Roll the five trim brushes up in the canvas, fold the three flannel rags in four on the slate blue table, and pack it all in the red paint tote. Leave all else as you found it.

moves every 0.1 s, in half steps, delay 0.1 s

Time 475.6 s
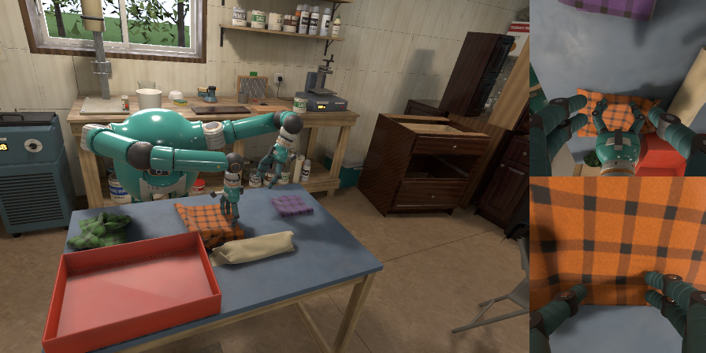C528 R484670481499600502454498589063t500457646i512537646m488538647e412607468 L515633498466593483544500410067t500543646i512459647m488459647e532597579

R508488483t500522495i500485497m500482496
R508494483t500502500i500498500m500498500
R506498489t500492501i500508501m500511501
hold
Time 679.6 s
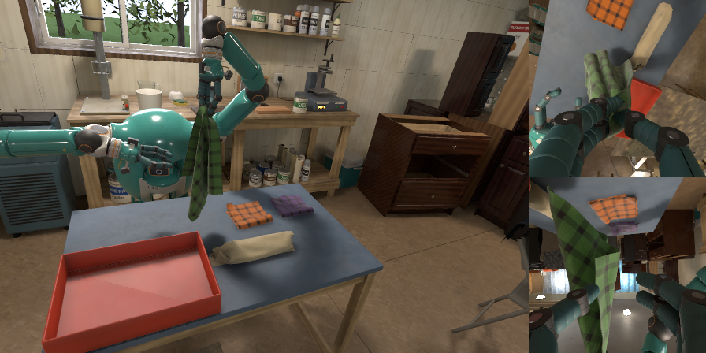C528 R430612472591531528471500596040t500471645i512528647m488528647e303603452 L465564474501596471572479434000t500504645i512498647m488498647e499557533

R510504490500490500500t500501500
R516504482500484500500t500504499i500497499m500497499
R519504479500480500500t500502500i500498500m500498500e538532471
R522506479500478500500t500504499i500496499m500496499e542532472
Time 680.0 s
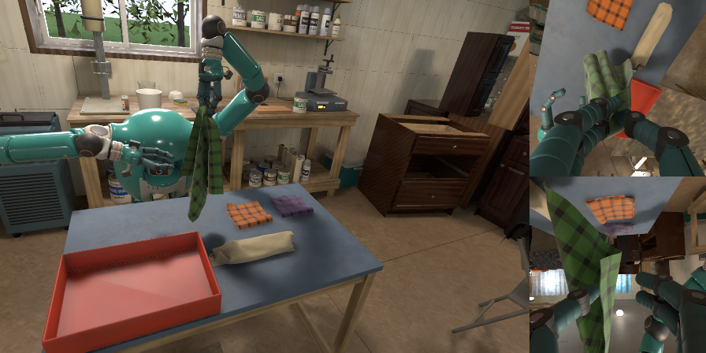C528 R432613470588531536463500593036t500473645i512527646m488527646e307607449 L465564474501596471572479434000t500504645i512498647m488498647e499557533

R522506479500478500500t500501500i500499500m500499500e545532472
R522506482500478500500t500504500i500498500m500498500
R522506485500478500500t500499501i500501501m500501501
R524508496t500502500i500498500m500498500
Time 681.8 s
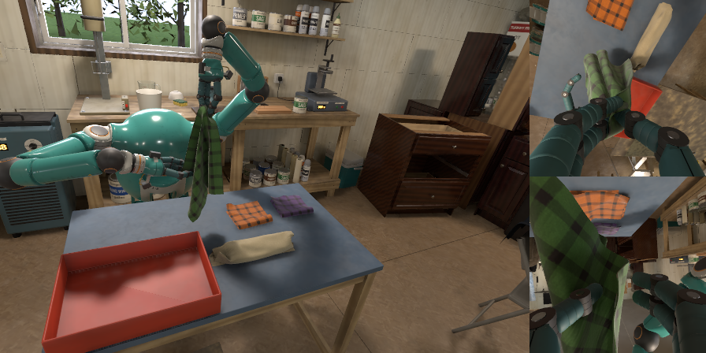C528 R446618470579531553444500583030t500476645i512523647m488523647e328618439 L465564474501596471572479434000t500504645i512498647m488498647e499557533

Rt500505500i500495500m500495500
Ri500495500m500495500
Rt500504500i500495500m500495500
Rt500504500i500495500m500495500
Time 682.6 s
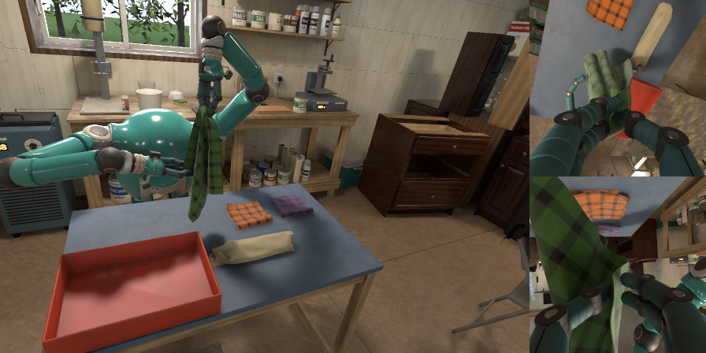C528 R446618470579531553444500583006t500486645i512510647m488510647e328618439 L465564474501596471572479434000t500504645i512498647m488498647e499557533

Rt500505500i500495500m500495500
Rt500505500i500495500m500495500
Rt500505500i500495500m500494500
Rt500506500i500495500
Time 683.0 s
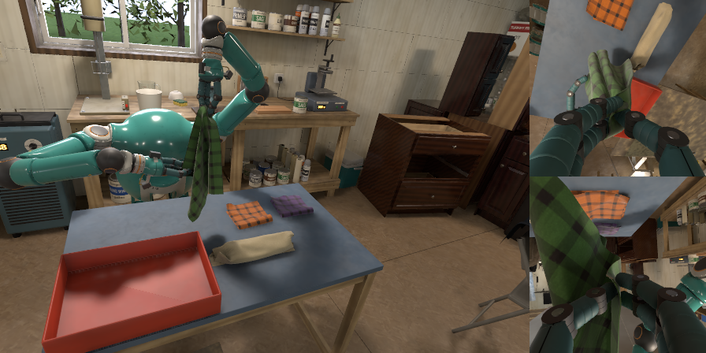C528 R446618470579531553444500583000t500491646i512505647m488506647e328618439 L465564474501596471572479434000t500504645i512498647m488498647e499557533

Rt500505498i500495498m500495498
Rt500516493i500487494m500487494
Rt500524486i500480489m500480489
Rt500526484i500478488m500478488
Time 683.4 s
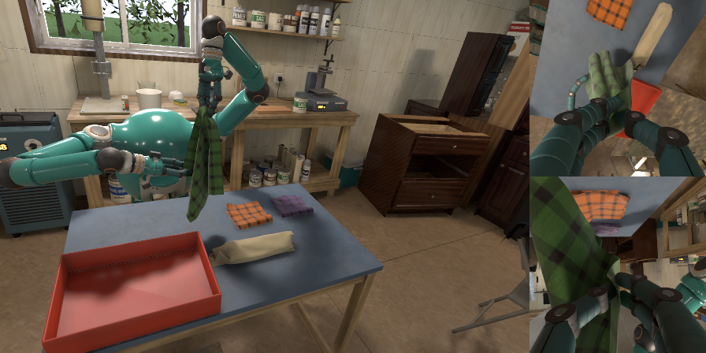C528 R446618470579531553444500583000t500492647i512504648m488504648e328618439 L465564474501596471572479434000t500504645i512498647m488498647e499557533

hold
Rt500525486
hold
hold
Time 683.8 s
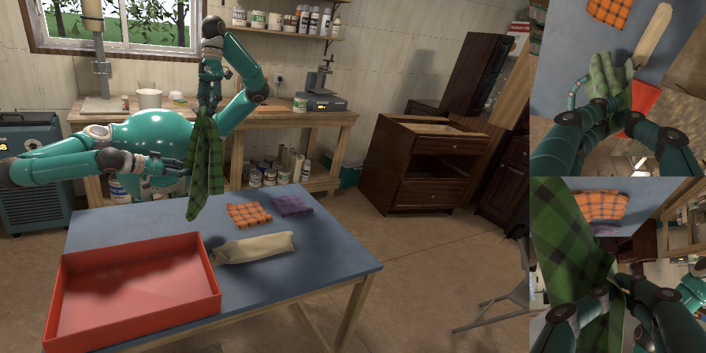C528 R446618470579531553444500583000t500494646i512503647m488503647e328618439 L465564474501596471572479434000t500504645i512498647m488498647e499557533

hold
hold
hold
R491498498498502503500 L499500504500502500500
R482494496492502507500 L498502509500504500500
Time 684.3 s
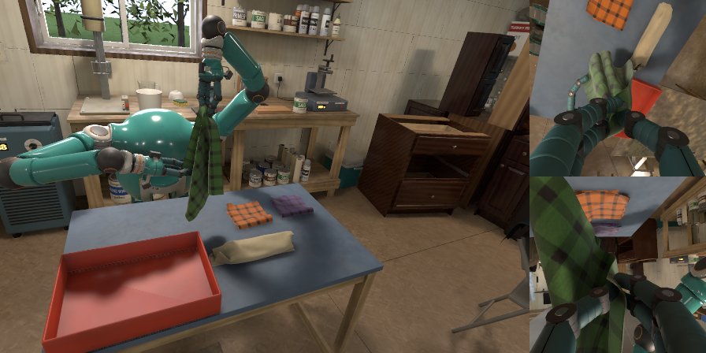C528 R446618470579531553445500583000t500494646i512503647m488503647e328618439 L465564474501596471572479434000t500504645i512498647m488498647e499557533

R472490496487504513500 L499506514501508498500
R467490497485506516500 L501508518501510498500
R463488499484506518500 L499510520501510498500
R463488499482506516500t500524486 L498510522501510498500
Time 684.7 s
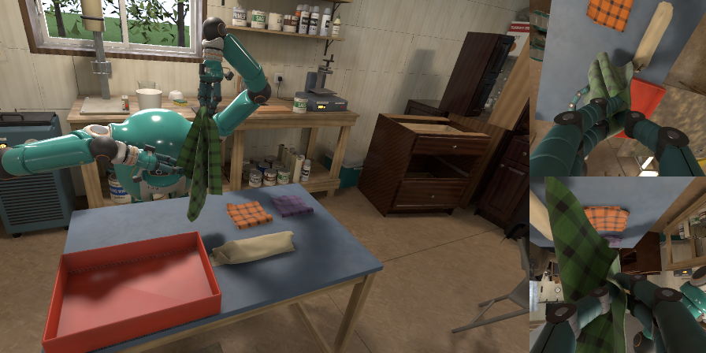C528 R439616469577545545448503585000t500494646i512503647m488503647e322609442 L464566478500596472567479429000t500504645i512498647m488498647e502559535

R464486500482504516500e476452517 L497512523501512498500
R464484500484504518500e482454516 L498512522501512498500
R465484503484506518500 L498514522502510497500
R466484504485506516500 L495514522502510497500
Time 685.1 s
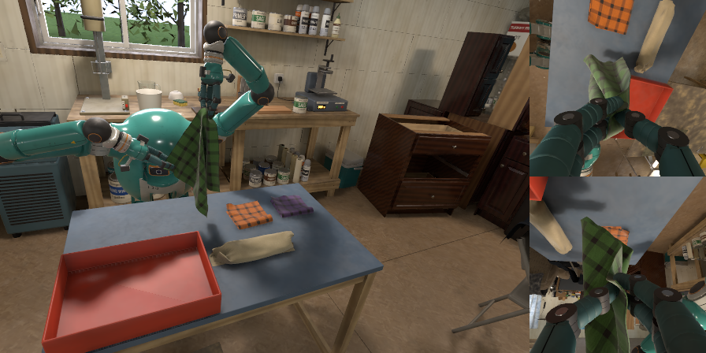C528 R431613469572560535451508587000t500494646i512503647m488504648e318600445 L464568482500596473561478423000t500504645i512498647m488498647e505560537

R466484504486506517500 L495516522502508497500
R465482506485506519500 L495518522502508497500
R465482506485506519500 L495522522501506498500
R464482507485506519500 L494524523501506498500
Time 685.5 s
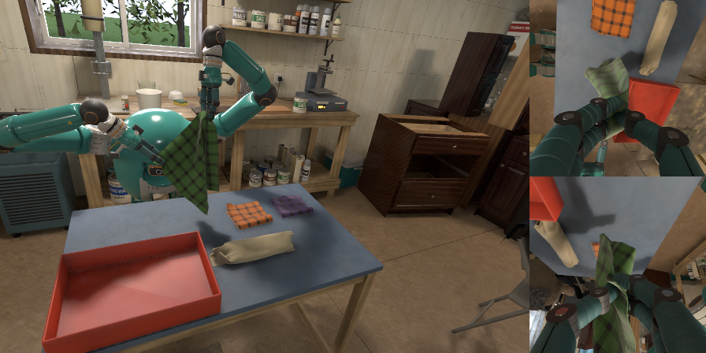C528 R424610469566571526453511588000t500494646i512503647m488504648e316595447 L463572487500597474556478420000t500504645i512498647m488498647e507561538

R465480508485508519500 L494524523502508497500
R467478510485508519500 L494524523501508496500
R470480512485506519500 L493526525501506496500
R472480513485506519500 L493526525502506497500
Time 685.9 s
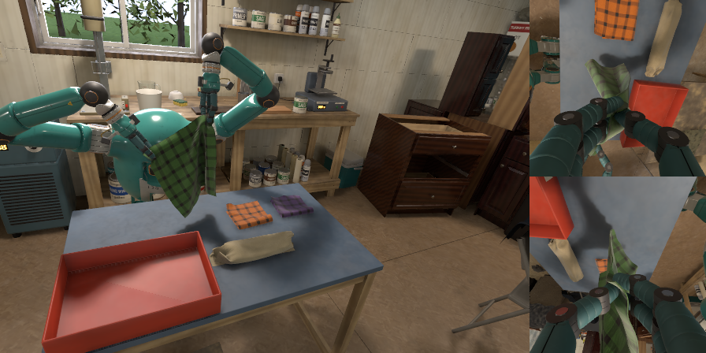C528 R416606471556581514456515589000t500494646i512503647m488504648e316589450 L461577492501597474551477417000t500504645i512498647m488498647e510563541

R474480513487506520500 L494526523502506497500
R476478514488506518500e517464511 L491526524501506496500
R476478517486504517500 L492524527501504496500
R477478520485504519500i500480490 L492524527501504496500e509510502
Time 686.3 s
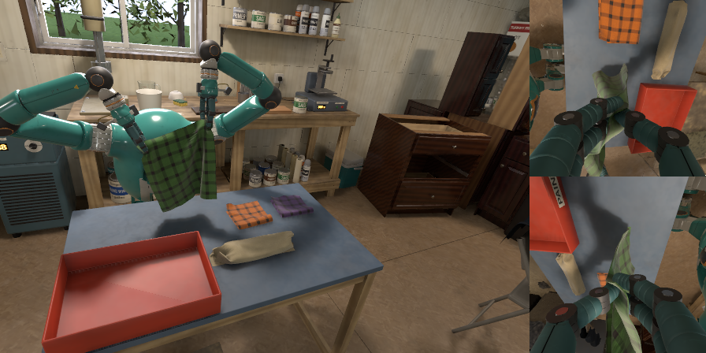C528 R411602473545589503458519589000t500494646i512503647m488504648e319582452 L460583497503597476547477415000t500504645i512498647m488498647e512565543

R479478519488504518500 L490526525502504497500e508510499
R481478521488506518500 L490528525502504497500e508508503
R481476521488506518500 L490528525501504496500
R483476522486504517500 L492526527501504496500
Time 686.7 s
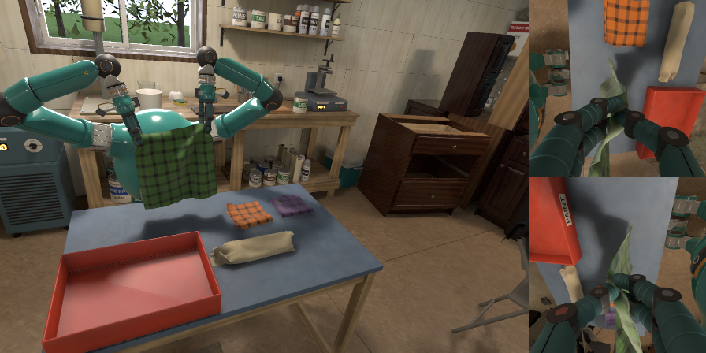C528 R406597477533594492458522588000t500494646i512502647m488504648e324574454 L458589503506597476544476413000t500504645i512498647m488498647e514566544

R485482519489502514500 L493522522
R492488514493502512500 L493516515501502498500
R495492506 L497508508
R499498502499502502500 L498502503
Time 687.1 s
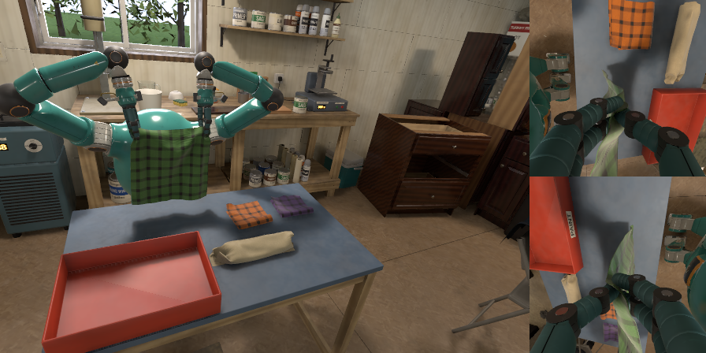C528 R403594481523596485458524587000t500494646i512502647m488504648e330568456 L456594507507597477542476412000t500504645i512498647m488498647e515567545

hold
R500500500 L500500500
hold
hold
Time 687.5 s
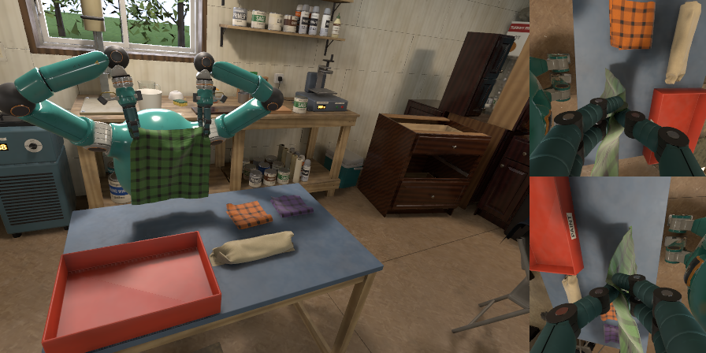C528 R403593481523596484458524588000t500494646i512502647m488504648e330568457 L456594507507597477542476412000t500504645i512498647m488498647e515567545

hold
hold
hold
hold
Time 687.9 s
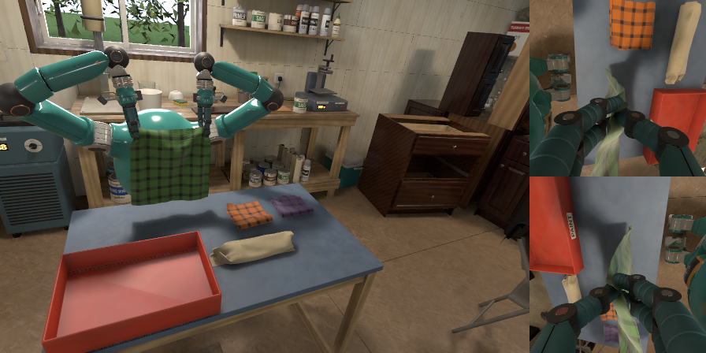C528 R403593481523596484458524588000t500494646i512502647m488504648e330568457 L456594507507597477542476412000t500504645i512498647m488498647e515567545

hold
hold
hold
hold
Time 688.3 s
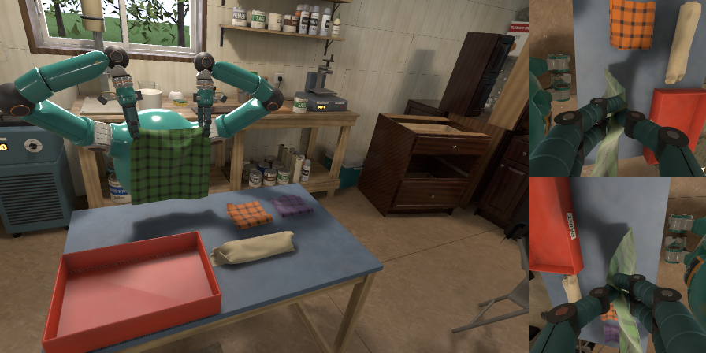C528 R403593481523596485458524588000t500494646i512502647m488504648e330568456 L456594507507597477542476412000t500504645i512498647m488498647e515567545

hold
hold
hold
hold
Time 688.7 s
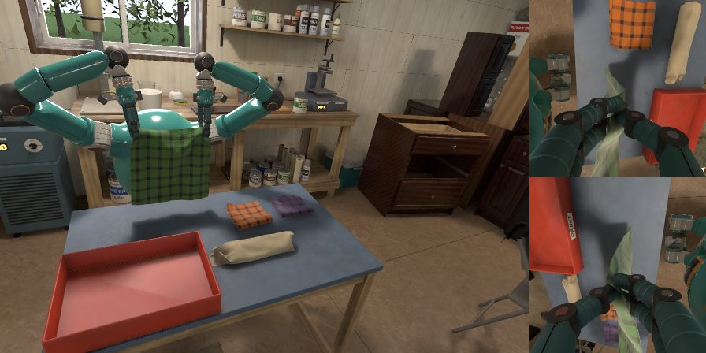C528 R403593481523596485458524588000t500494646i512502647m488504648e330568456 L456594507507597477542476412000t500504645i512498647m488498647e515567545

hold
hold
hold
hold
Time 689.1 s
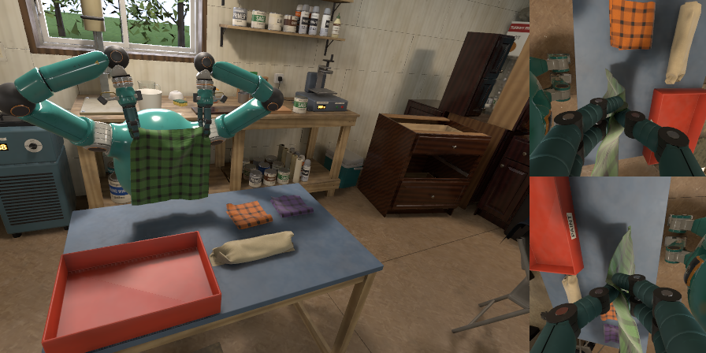C528 R403593481523596485458524588000t500494646i512502647m488504648e330568456 L456594507507597477542476412000t500504645i512498647m488498647e515567545

hold
hold
hold
hold
hold
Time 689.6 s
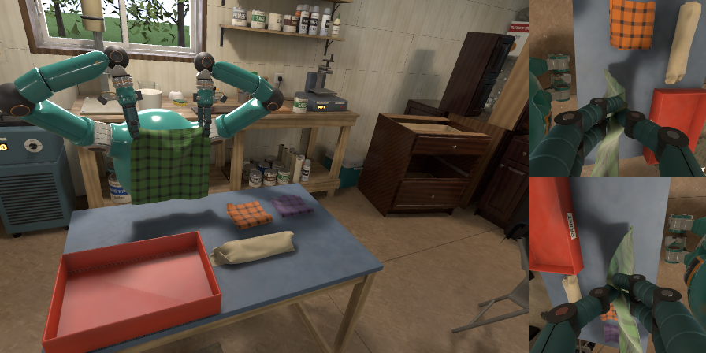C528 R403593481523596485458524588000t500494646i512502647m488504648e330568456 L456594507507597477542476412000t500504645i512498647m488498647e515567545

hold
hold
hold
hold
R498508499 L501508498
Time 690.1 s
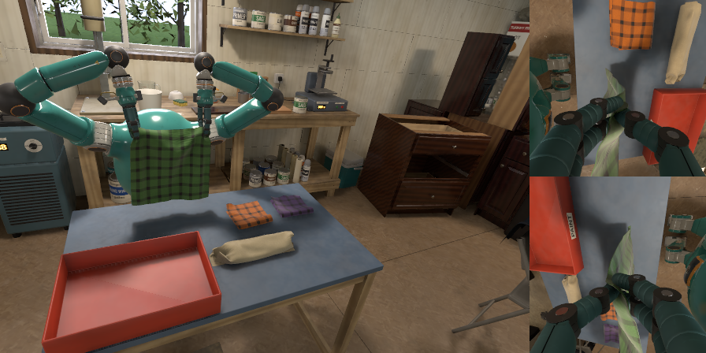C528 R403593481523596485458524588000t500494646i512502647m488504648e330568456 L456594507507597477542476412000t500504645i512498647m488498647e515567545

R500518497502500501500 L501518498
R501528493 L504528495502500501500
R501534488502500501500 L506534492
R501534486503500502500e488514493 L507534488502500501500
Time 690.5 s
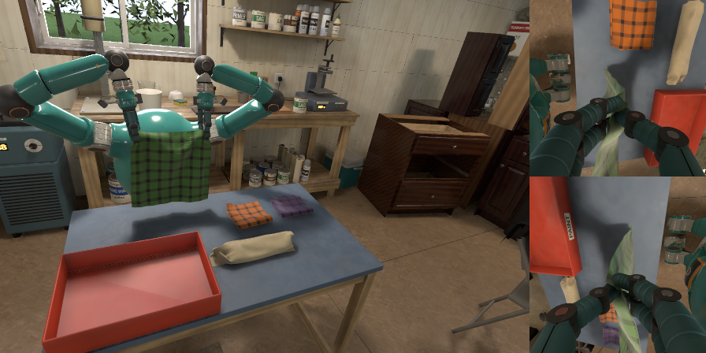C528 R403597480523596485458523588000t500494646i512502647m488504648e329569455 L456597507507597477542477412000t500504645i512498647m488498647e516568545

R501532486 L507532488504500501500
R504530485504500501500 L508530486
R508526483504500501500 L508526483503500502500
R509522479503500502500 L509522479503500502500
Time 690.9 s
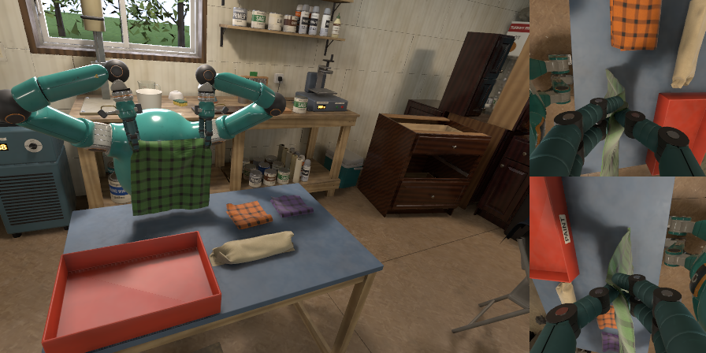C528 R403604477522597487458521588000t500494646i512502647m488504648e328573454 L458604504506598480542479412000t500504645i512498647m488498647e518572544

R511520476503500502500 L511520476503500502500
R512520472503500502500 L514520473504500501500
R514518470504500501500 L515518471
R515516468504500501500 L515518468502500501500
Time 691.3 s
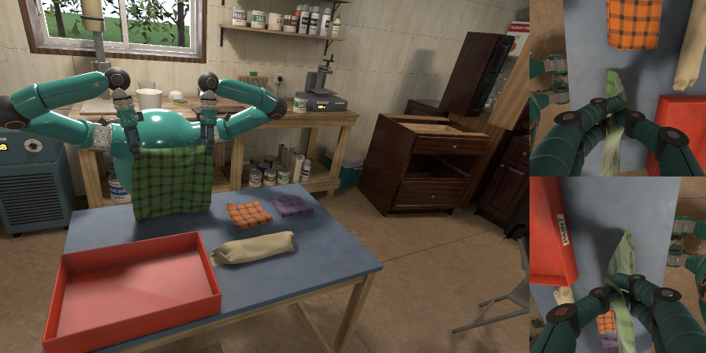C528 R406609471520598491457517589000t500494646i512502646m488504648e329577451 L461609498505598483543483411000t500504645i512498647m488498647e520576541

R516516467503500502500 L513518467503500502500e503508492
R516518467503500502500 L515518468503500502500
R515518468 L515518468504500501500
R514518470502500501500 L514518470504500501500
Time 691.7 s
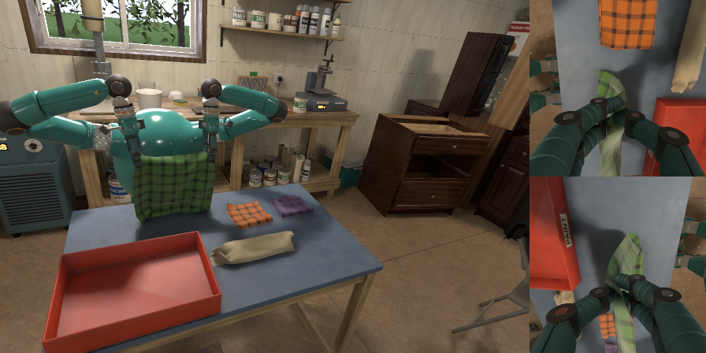C528 R409612465519598493457514589000t500494646i512502646m488504648e331579449 L464613492503599485543485411000t500504645i512498647m488498647e520577540

R512518472504500501500 L514518470
R514518473504500501500e507508495 L515518471502500501500
R514518473503500502500 L514520473503500502500
R512518472 L512518472503500502500
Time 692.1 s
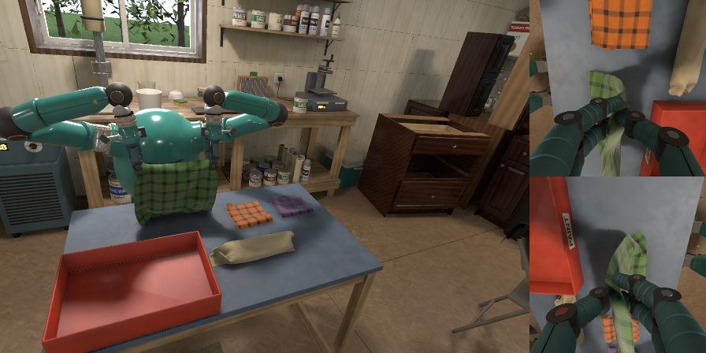C528 R412617458518598496457511589000t500494646i512502646m488504648e333582447 L467617485502599488543488411000t500504645i512498647m488498647e521581536

R514518470503502502500 L512518472503500502500
R514518470 L512518472504500501500
R514518473504500501500 L512520472
R514518473 L512520472502500501500
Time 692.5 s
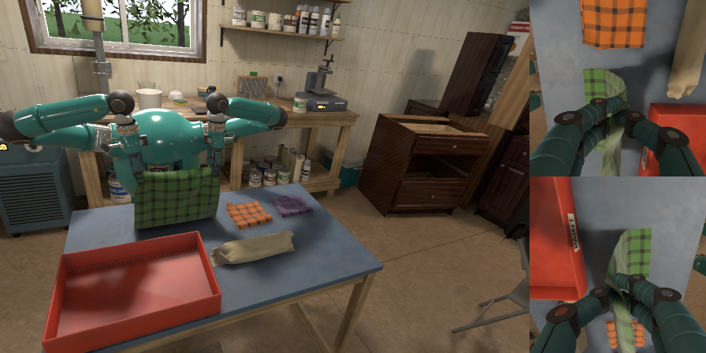C528 R415620453516599498457509590000t500494646i512502646m488504648e335585445 L470620480501600491543491410000t500504645i512498647m488498647e521583534

R512520472503500502500 L514518473503500502500
R512520472 L514520473
R512520472502500501500 L512520472502500501500
R512520472503500500500e511506496 L512520472502500501500
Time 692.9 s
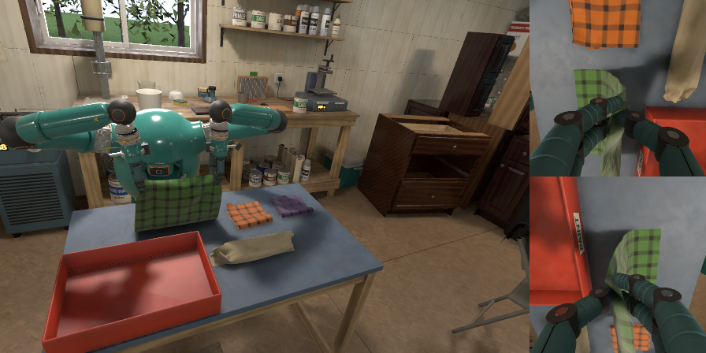C528 R418625446515599501457506590000t500494646i512502646m488504648e338588443 L473625473500600493543494410000t500504645i512498647m488498647e520586530

R513520474 L513520474
R513520474 L513522474
R513522474 L513522474500500500500
R514520473 L511522473502500501500e494504488
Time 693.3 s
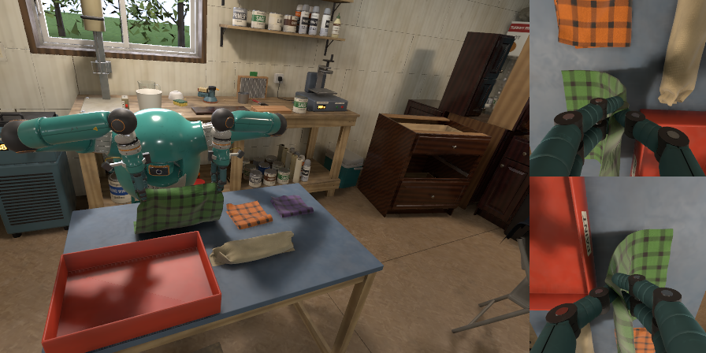C528 R420629441515599502457505590000t500494646i512502646m488504648e340590442 L475629468499600494543495410000t500504645i512498647m488498647e520588528

R513520474502500501500 L511522473
R511522473 L513522474
R513522474 L513522474500500500500
R511518480 L511518480
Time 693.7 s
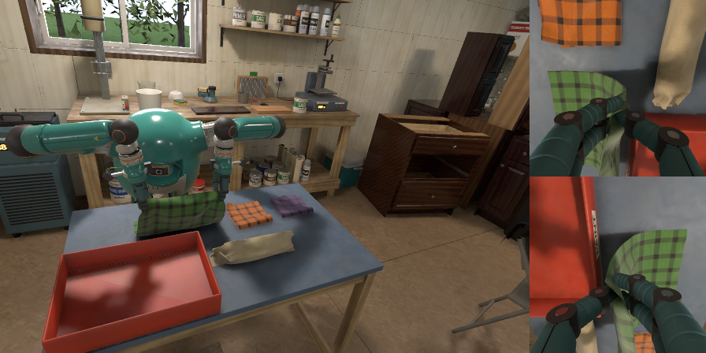C528 R423634435514599503456503590000t500494646i512502646m488504648e343593441 L478634462499600494543496410000t500504645i512498647m488498647e519590525

R506512487 L507512485
R503506492 L503506492
hold
R500500500
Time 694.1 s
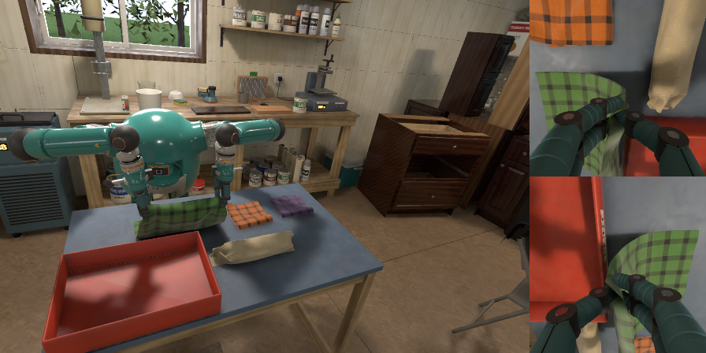C528 R425636432514599503457504590000t500494646i512502646m488504648e345594440 L480637458499600495543496410000t500504645i512498647m488498647e519591523

hold
hold
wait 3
L500500500502500501500e502520491
Le504532488
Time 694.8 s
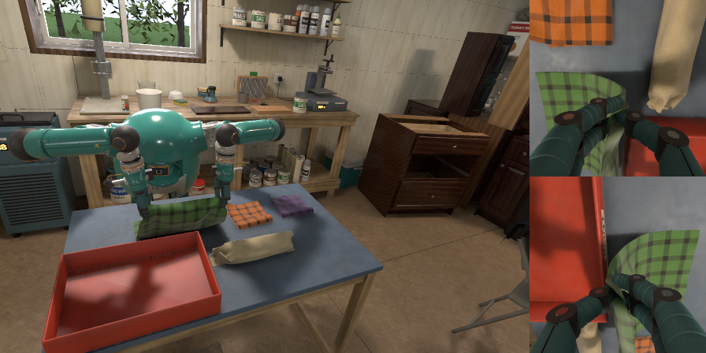C528 R425636432514599503457504590000t500494646i512502646m488504648e345594440 L480636458499600495543496410000t500504645i512498647m488498647e519591523

L500502500e504536488
Le503536487
R499502502 L499504502e501532488
R496508505 L496506505498500499500
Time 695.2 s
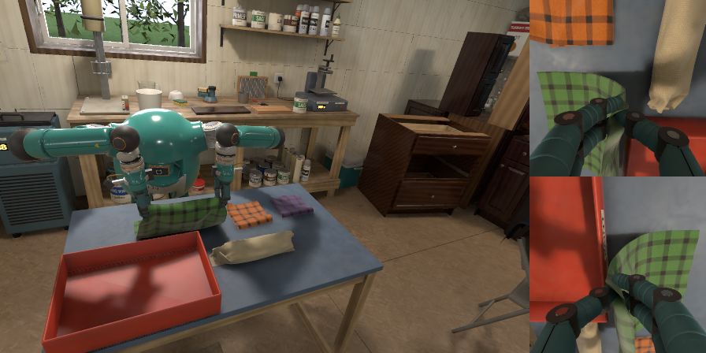C528 R425636432514599503457504590000t500494646i512502646m488504648e345594440 L480637458498600495543496410000t500504645i512498647m488498647e520599521

R493514509497500500500 L494512511497500498500
R490518513494500498500 L492514514494500498500
R488522516494500498500e475498503 L489520517494500498500
R486522517495500496500 L488522518494500498500
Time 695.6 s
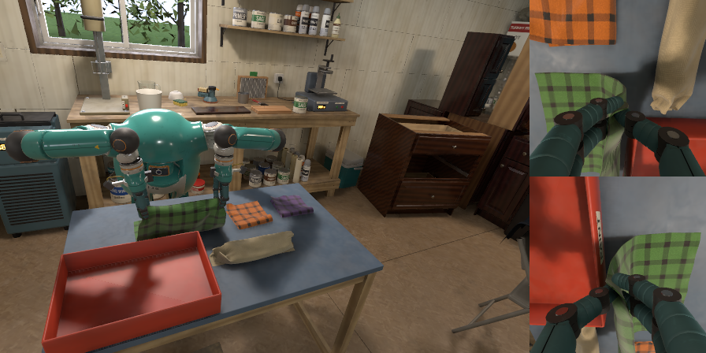C528 R423640434515599500457507590000t500494646i512502646m488504648e341595441 L478640461500600492543492410000t500504645i512498647m488498647e522602522

R488522518495500496500 L487520520496500499500
R488522518494500498500 L488520521496500499500
R488520521494500498500 L488518521495500496500
R488518521494500498500 L488518521495500496500
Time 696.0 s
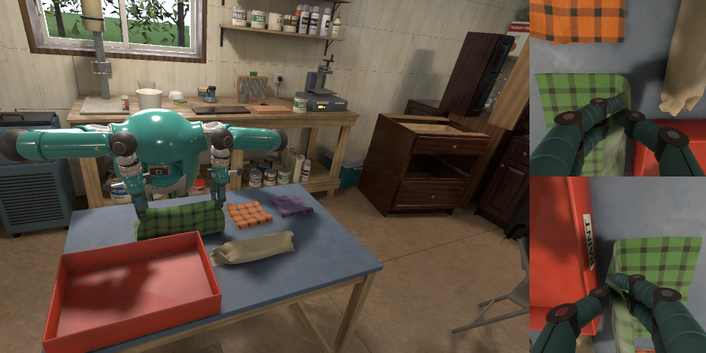C528 R420644438518598496457511589000t500494646i512502646m488504648e337596441 L475644465501599488543489410000t500504645i512498647m488498647e523603525

R487518523494500498500 L488518521494500498500
R488518521494500498500 L488518521494500498500
R488518521494500498500 L487518523494500498500
R487520523495500496500 L489520524494500498500
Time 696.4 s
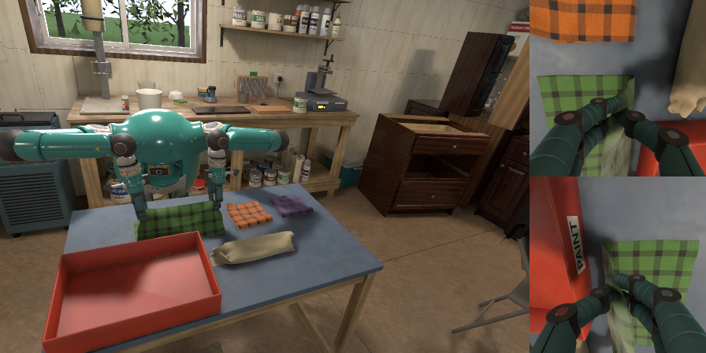C528 R418648443520598491457516589000t500494646i512502647m488504648e333597441 L473648470504599484542484411000t500504645i512498647m488498647e525604527

R487520523495500496500 L489518524494500498500
R488518521496500499500 L487518523494500498500
R488518521496500499500 L487518523
R488518521496502499500 L490518523497500498500
